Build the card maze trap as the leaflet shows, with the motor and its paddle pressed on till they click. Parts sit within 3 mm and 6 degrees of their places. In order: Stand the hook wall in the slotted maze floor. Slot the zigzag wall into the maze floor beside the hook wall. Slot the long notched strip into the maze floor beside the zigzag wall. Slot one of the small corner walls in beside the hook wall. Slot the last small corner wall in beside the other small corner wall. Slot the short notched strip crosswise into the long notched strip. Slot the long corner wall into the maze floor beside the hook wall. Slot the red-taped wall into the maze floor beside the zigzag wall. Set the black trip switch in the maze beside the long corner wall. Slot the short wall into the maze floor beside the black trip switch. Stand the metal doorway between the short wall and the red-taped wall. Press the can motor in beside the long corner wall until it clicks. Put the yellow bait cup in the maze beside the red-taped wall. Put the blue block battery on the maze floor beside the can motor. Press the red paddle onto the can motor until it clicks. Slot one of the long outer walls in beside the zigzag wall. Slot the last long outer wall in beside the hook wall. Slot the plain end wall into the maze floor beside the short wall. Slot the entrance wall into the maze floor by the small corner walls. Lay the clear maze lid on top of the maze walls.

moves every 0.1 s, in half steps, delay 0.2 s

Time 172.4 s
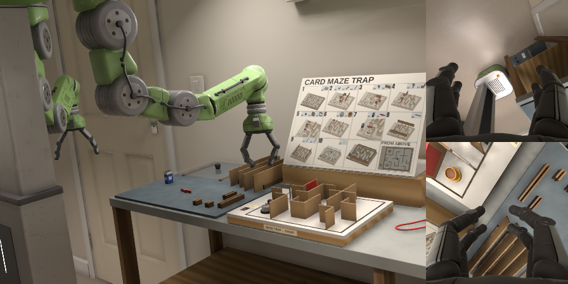C510 R523586623499599486401501515039t518473647i518528647m482527646r482473646e468535578 L360580708500600500597500524126t518574647i518426647m482426647r482574647e364538633

R396498588507528500500
R396498588507528500500
R396500588507528500500
R396500588508528498500
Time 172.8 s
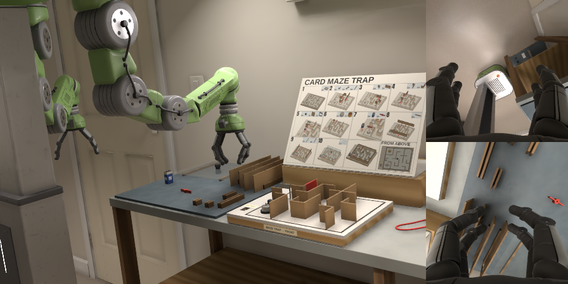C510 R498586644498600491407501537039t518473647i518528647m482527646r482473646e461538585 L360580708500600500597500524126t518574647i518426647m482426647r482574647e364538633

R396498588508526498500
R396498588508526498500
R397498586507524500500
R397498586507522500500
